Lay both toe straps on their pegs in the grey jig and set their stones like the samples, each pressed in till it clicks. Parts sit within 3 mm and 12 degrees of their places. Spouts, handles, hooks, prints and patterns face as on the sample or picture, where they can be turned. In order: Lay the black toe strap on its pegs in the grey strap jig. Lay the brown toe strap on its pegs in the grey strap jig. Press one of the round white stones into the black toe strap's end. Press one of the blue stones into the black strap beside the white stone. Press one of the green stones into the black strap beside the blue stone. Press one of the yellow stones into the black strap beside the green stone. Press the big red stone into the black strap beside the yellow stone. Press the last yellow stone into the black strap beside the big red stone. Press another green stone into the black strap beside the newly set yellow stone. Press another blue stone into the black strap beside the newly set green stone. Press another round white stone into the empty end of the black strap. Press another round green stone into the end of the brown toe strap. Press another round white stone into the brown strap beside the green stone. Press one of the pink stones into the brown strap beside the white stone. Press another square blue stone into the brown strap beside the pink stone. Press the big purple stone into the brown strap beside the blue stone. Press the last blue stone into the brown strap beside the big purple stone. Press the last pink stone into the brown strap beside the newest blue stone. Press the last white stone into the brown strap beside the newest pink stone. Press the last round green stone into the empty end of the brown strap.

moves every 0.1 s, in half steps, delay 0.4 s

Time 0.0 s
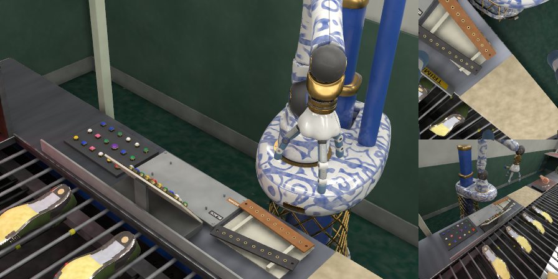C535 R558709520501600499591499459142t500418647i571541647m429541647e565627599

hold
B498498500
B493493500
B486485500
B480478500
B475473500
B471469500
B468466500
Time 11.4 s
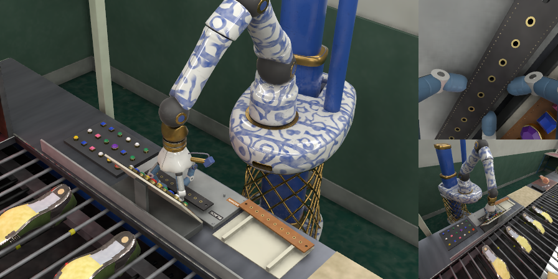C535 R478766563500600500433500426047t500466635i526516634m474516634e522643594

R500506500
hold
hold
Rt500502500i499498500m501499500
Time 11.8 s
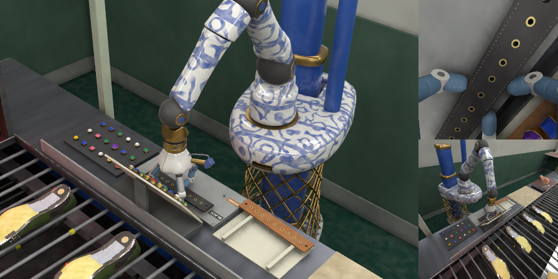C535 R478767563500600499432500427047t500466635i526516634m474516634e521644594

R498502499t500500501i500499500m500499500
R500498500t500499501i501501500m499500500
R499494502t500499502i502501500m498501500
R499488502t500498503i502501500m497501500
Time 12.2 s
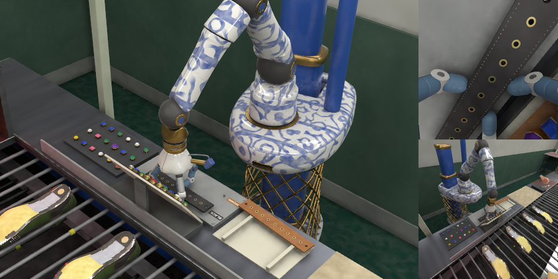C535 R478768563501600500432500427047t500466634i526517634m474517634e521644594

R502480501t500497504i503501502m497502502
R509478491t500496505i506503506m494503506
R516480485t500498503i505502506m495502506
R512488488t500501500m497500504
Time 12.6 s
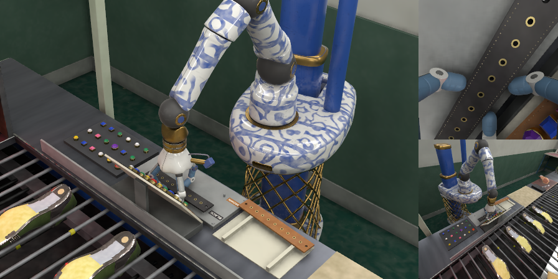C535 R478767564501600500432500427051t500464636i527518634m473517634e521644594

Ri501499501m500499501
Ri500499500
hold
R503498499t500501498i498499498m502499498
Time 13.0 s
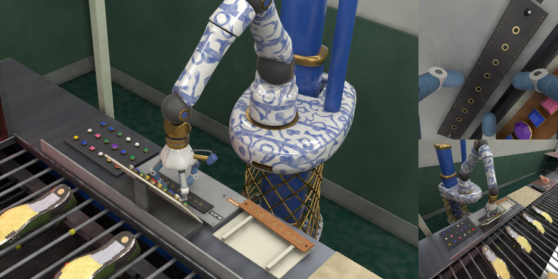C535 R480763562500600499432500427062t500461641i533520639m467520639e524642596

R514492494t500503498i496498499m503498499
R529486485502502501500t500501499i498499498m501499498
R547486476t500501501i498498500m502499500
R565492467500502500500t500502500i496497498m504497498
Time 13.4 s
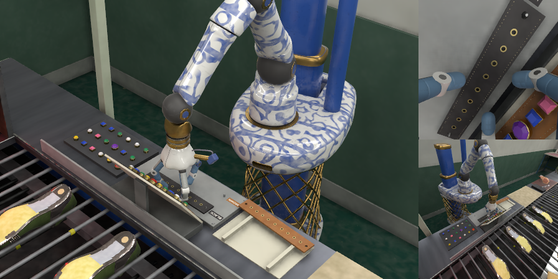C535 R481763562500600499432500427060t500463640i533519640m467519640e525641596

R579496460500504500500t500499501i500500499m501500500
R588498456t500499499i502501499m499501499
R592500453500502500500i503502500
R592500453m498501500
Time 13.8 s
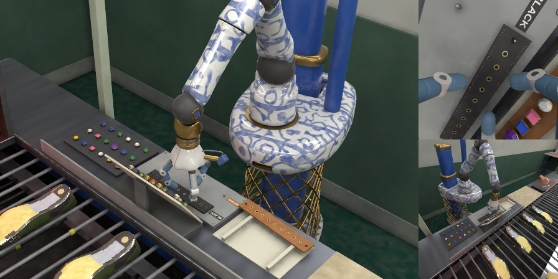C535 R487760558500600500431500427055t500464638i530518638m469518638e529640596

R591500455498502499500
R591500455498504499500
R592500453
R589500454501502498500
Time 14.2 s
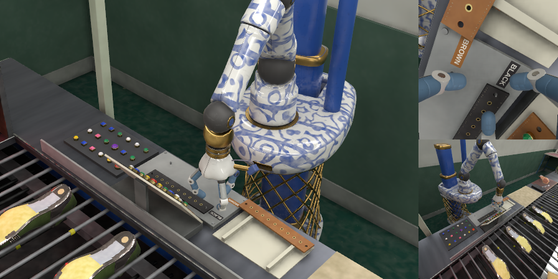C535 R507760548500600500430500429055t500464638i531518637m470518637e538639594

R579500460501502498500
R565500467500502500500
R547500476498502499500
R529500485498504499500
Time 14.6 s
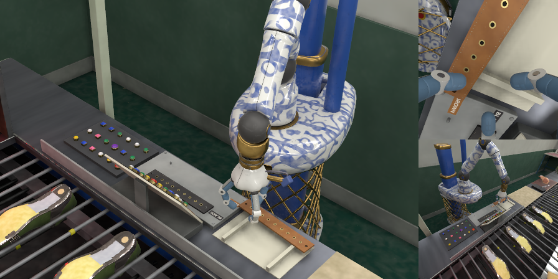C535 R527760538500600500428500430056t500464638i531518637m469518637e547640592

R512500493
hold
hold
hold
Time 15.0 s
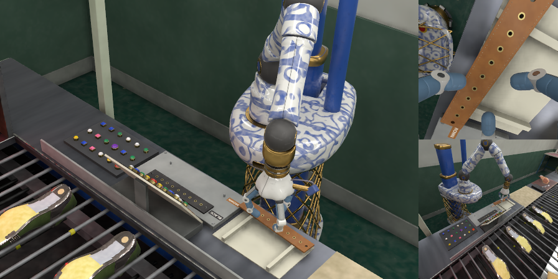C535 R540760531500600500427500432056t500464638i531518637m469518637e554642589

R499520502
R498538504
R498534504
R498522504
R499510502
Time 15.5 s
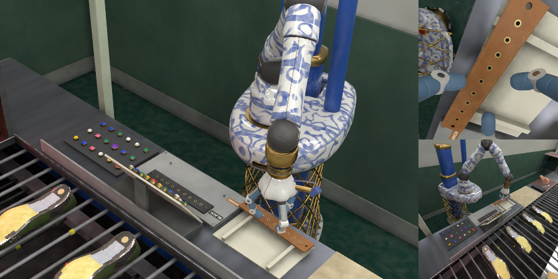C535 R541760531500600500426500432056t500464638i531518637m469518637e554643589

hold
hold
Rt500502498i497499497m502499497
Rt500505495i496497495m504498495
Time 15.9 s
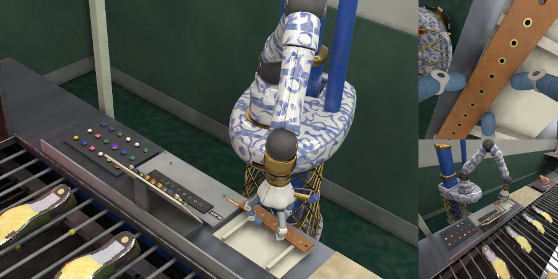C535 R541767531500600500426500432056t500464638i531518637m469518637e554645585

Ri496497496
Rt500501500i500499500m500499500
Ri498498500m502498500
Rt500503501i496497499m503497500
hold
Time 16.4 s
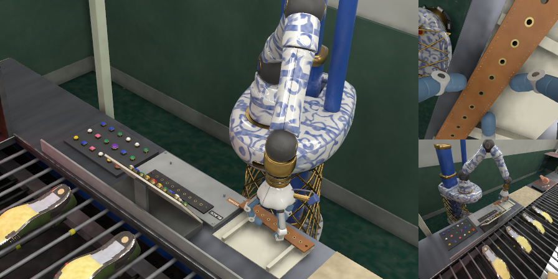C535 R541767531500600500426500432052t500465636i529517635m471517635e554645585

R500494500t500505498i496497498m504497498
R497486501i497498497m503497497
R488476507500498500500t500505496i497497497m503497497
R474472516500496500500
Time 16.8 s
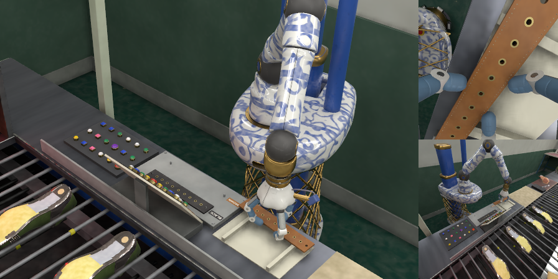C535 R541767531500600500426500432050t500465636i527516634m473516634e554645585

R459478529
R446490538500498500500
R434496546500496500500
R425498550
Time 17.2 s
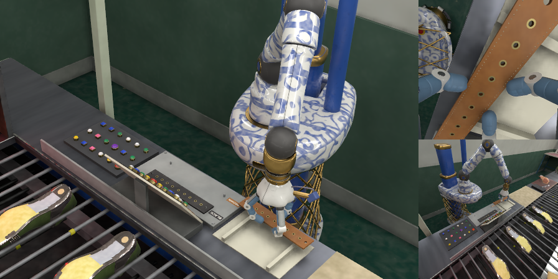C535 R540764532500600500427500432046t500466635i525516632m475516633e553644587

R422498551502498501500
R423500554503496499500e471494515
R423500554
R424500552500498500500
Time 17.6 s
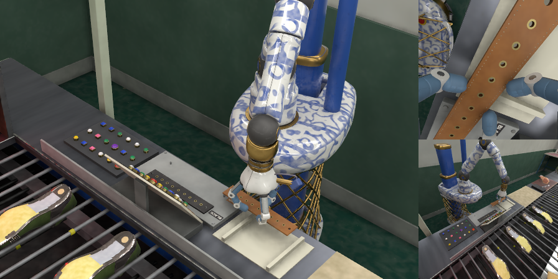C535 R528762540500600499429500430045t500466634i525516632m476516632e548640592

R432502545499498502500
R444504537502496501500
R463506526502496501500
R476504517
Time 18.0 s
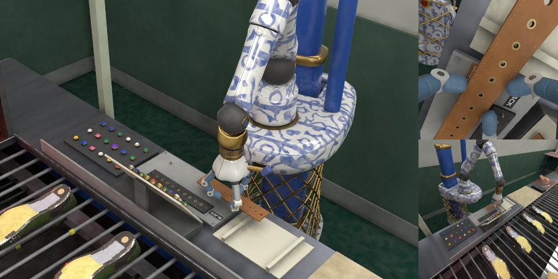C535 R512762551501600500430501428045t500466634i525516632m476516632e540638596

R489502508
hold
hold
hold
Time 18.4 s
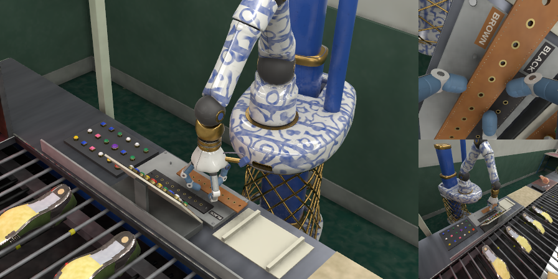C535 R500762559501600500432500427045t500466634i525516632m476516632e534638598

R491502518498498504500
R482506538495498506500
R475504552492498507500
R472502558494500508500
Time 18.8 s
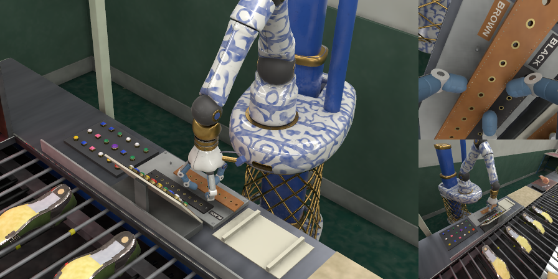C535 R498763560500600500432500427045t500466634i525516632m476516632e533638598

R476502550495500506500
R482504538
R489506523499500502500
R495506511
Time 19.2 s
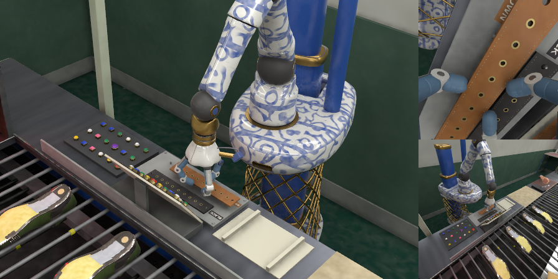C535 R494764567496600497433495426045t500466634i525516632m476516632e532636602

R498504504
hold
Rt500504499i498495498
hold
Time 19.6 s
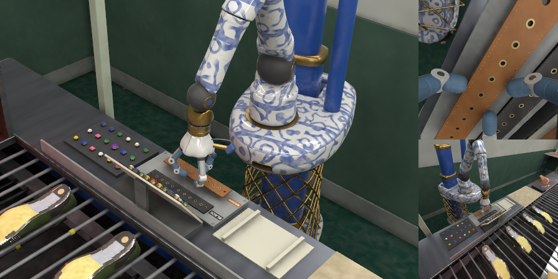C535 R490765576493600494433491426045t500466634i525516632m476516632e530635606

hold
R502504501496500503500i498497499
R502506501496500505500
R502508501
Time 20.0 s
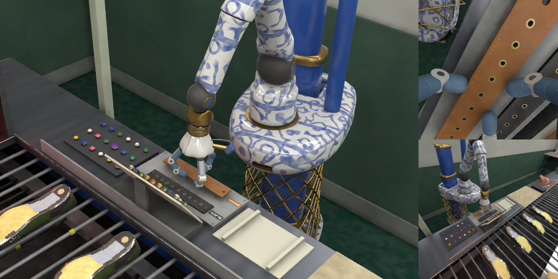C535 R490765576493600494433491426045t500466634i525516632m476516632e529635606

R501508498499500502500
R500506500
R500504500
hold
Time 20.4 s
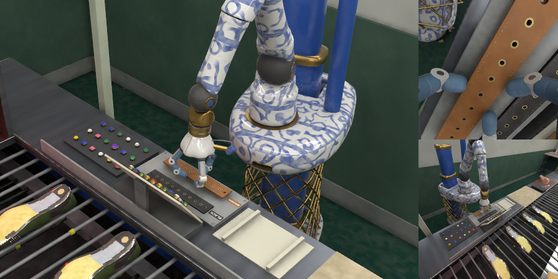C535 R490766576491599492433488426045t500466634i525516632m476516632e529635606

hold
Rt500503500i498497499m501498499
R498500499t500501500i499499500m500499500
R500498500t500499501i501500500m499500500
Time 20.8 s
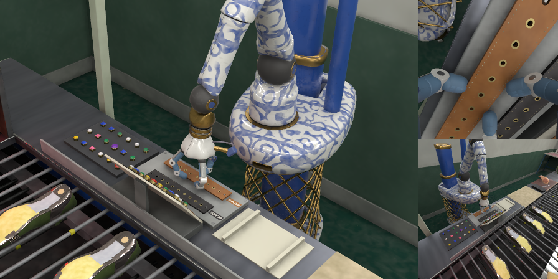C535 R490767576491599492433488426045t500466633i525516632m476516632e529635605

R500494500i502501500m499501500
R500486500t500498503i502501501m498501501
R499480502t500497504i503501502m497501502
R491478509t500495506i506503507m494503507
R485480513t500498503i506502506m494502506
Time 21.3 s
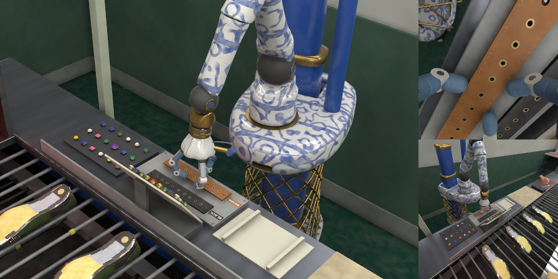C535 R490767576491599492433488426046t500466634i524517632m476516632e529635606

R489488510t500500501m495501505
R496496505t500501500
hold
hold
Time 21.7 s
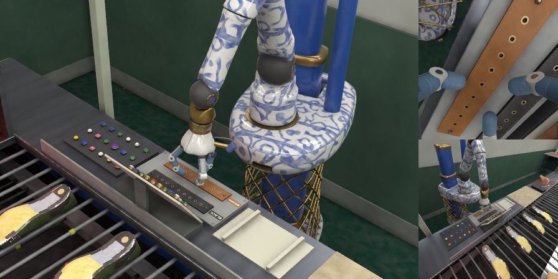C535 R490764577491599492433488426053t500462638i528518635m473518635e531634609

R485496508500504500500t500503497i498498497m502499497
R468494520501508498500t500511493i493495494m507496493
R450496534504510497500t500512493i490493494m510494493
R437498543503510499500i490494496m509494496
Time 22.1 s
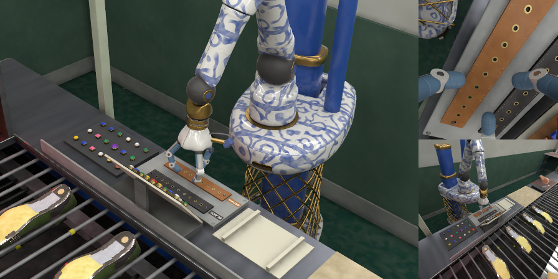C535 R488762578491599492433488426059t500462640i532520639m468519640e531633610

R424500552503510499500i492495499m508495499
R411500559503510499500m505497500
R408502562503510499500t500502500i495497500m505497500
R410500563503510499500t500503500
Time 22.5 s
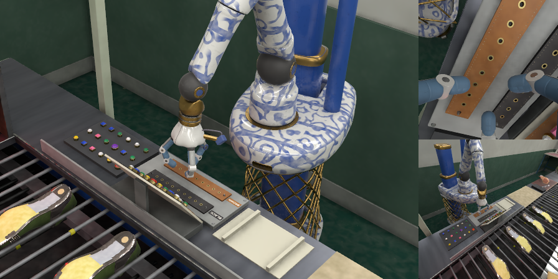C535 R482761582491599493430489430044t500471634i527515634m473516634e528633611

R410500561503510499500t500505500
R409500560503510499500t500503499i498499498m502499498
R409502560503510499500t500504498i496498497m504498497
R410502563503510499500t500499500i500501500m501500500e444534502
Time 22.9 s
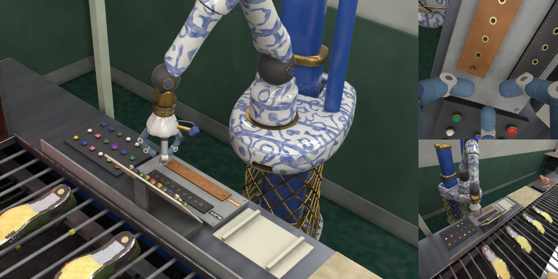C535 R464761595492600495425491435029t500475632i519511633m481511633e518636612

R410500563502512501500t500501500i498499499m502499499
R409500560502512501500t500501502i502501502m498501502
R408502562503510499500
R411502559503510499500i502501501
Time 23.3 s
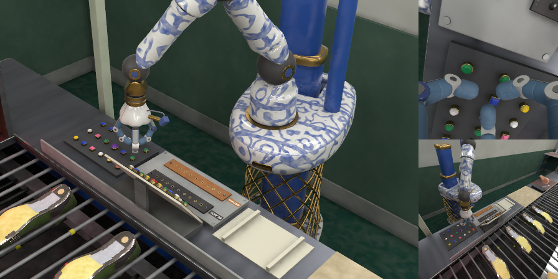C535 R444761608494600498420494440021t500480631i515509631m484509631e506642613

R421502553502510501500
R436502545502510501500
R454502531504510502500
R471502519504510502500
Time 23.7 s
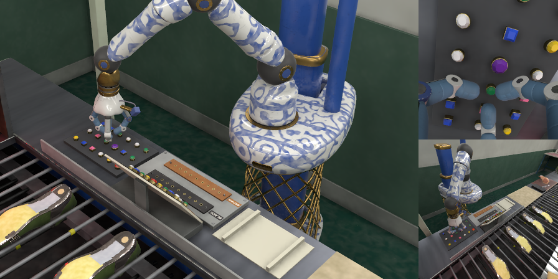C535 R424761622495600500416496447021t500481633i516509632m484509632e492651615

R487502509502506501500
hold
hold
hold
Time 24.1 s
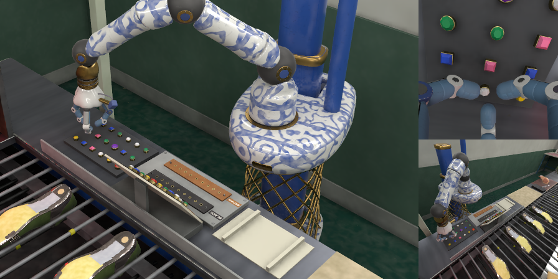C535 R410762632496600502412497453022t500481633i517510632m484509633e483660619

hold
R503502504
R505508507
R504516506
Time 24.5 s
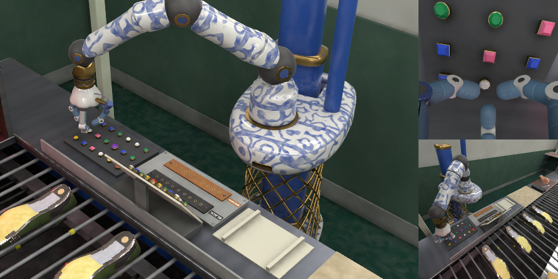C535 R409762633496600503411497455022t500481633i517510632m484509633e482661619

R501520503
R500520500
R501518498
R503512499
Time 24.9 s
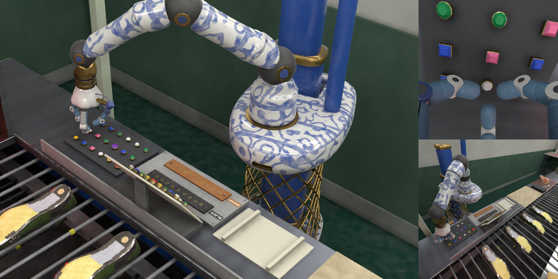C535 R409763634495600503411497455022t500481633i517510632m484509633e482661619

hold
hold
hold
Rt500506500i496498500m505497500
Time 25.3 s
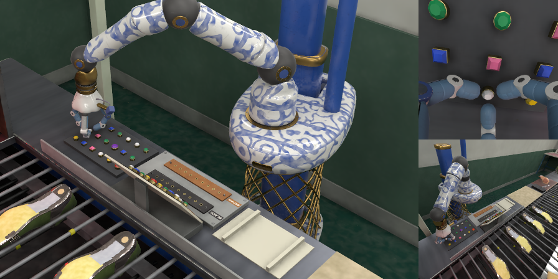C535 R409767634495600503411497455022t500481633i517510632m484509633e480663619

hold
Ri496497500
Rt500505500i496497500m505497500
Rt500505500i496497500m505497500
Rt500500499i496498500m500500499
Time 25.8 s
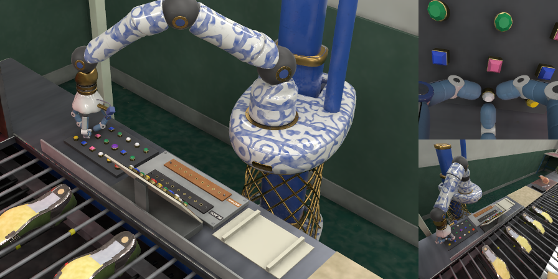C535 R409767634495600503411497455018t500484633i515509633m485508633e480663619

Rt500503497i495498497m505497496
Rm505497495
R500494500
R500480500
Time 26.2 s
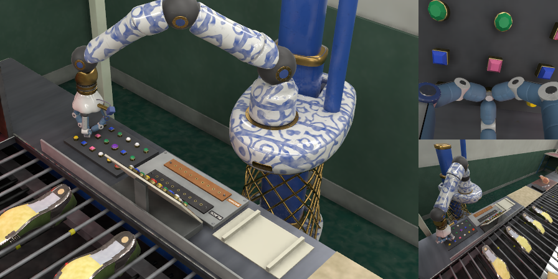C535 R409767634495600503411497455009t500488634i512506633m489506634e480663619

R505470494i496497496m506497496
R517466484t500504497i495496495
R533470469t500505497i494496495m507496496
R549478453501500498500
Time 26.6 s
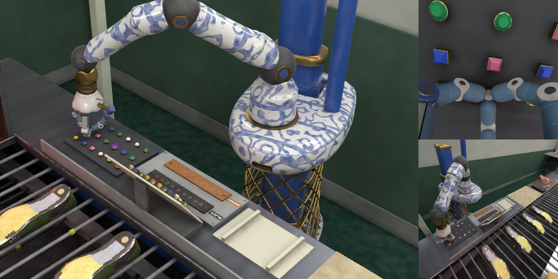C535 R409766634495600503411497455008t500488633i511506633m489506632e480663619

R563486439t500506496i492495494m508495495
R572494430
R578498427t500507495i491495493m509494493
R579498425499500497500t500508494i490494492
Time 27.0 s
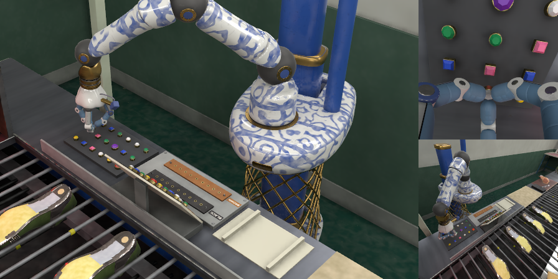C535 R414760629495600503411497455008t500488633i511506632m490506632e485658618

R579498425m510494492
R579498425i489493491m511493491
R579498425m510493492e554480471
R579500425t500509493i488493490m512493491
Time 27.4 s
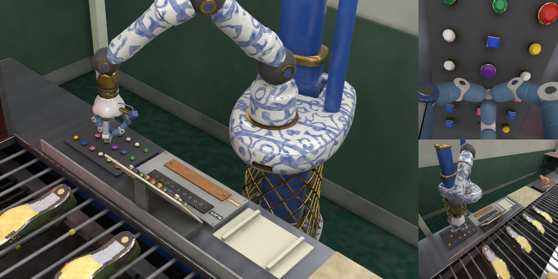C535 R428759616496600503410497456008t500488633i511506632m490506633e496649611

R579500425t500507495i492495493m508495494
R579498425
R579498425
R577500424
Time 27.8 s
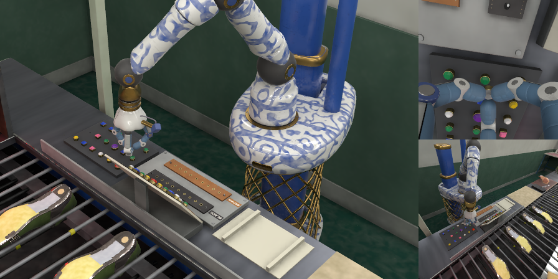C535 R447759597496600502410498456008t500488633i511506632m490506632e508644605

R576500426
R579498425i492494493m508494494
R579500425
R579500425498498499500
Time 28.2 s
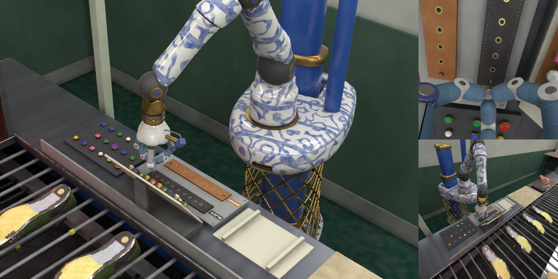C535 R464759581497600502410498456008t500488633i511506632m490506633e520641601

R572504430
R562510441499500497500
R549512455
R533510469
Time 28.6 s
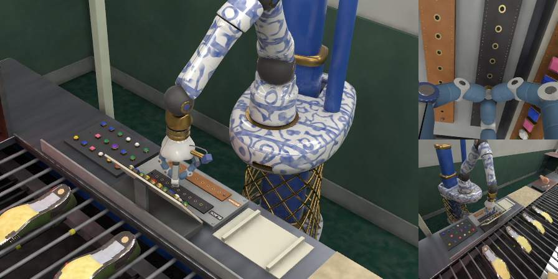C535 R481759564497600502410498456008t500488633i511506632m490506633e529640597

R519508485498500499500
R505504494
R501500498498500499500
hold
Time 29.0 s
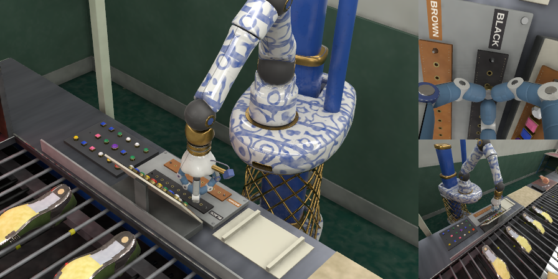C535 R494761552498600502411499455008t500488633i511506632m490506633e535641592

hold
R499508502
R499514502
R499516502
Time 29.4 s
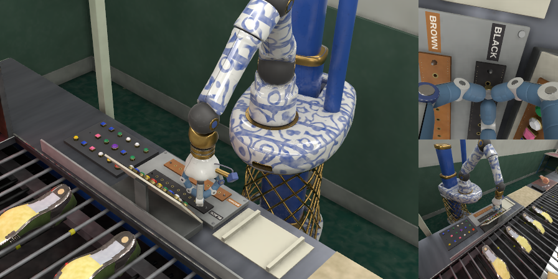C535 R495762551498600501411499455008t500488633i511506632m490506633e536642591

R499514502
R499518502
R500522500
R502518501t500508495
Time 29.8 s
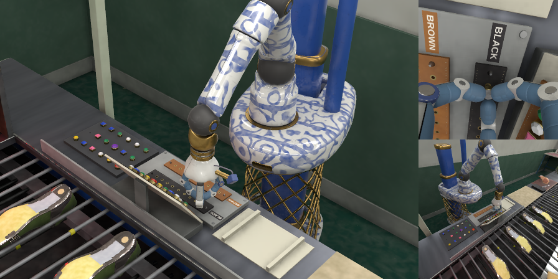C535 R495764551498600501411499455008t500488633i511506632m490506633e536642590

R501516503502500501500t500509495i489495494m511494493
Rt500510494i488494493m512493492
Ri487494492m513493491
R499514502t500508496i490495495m510495494
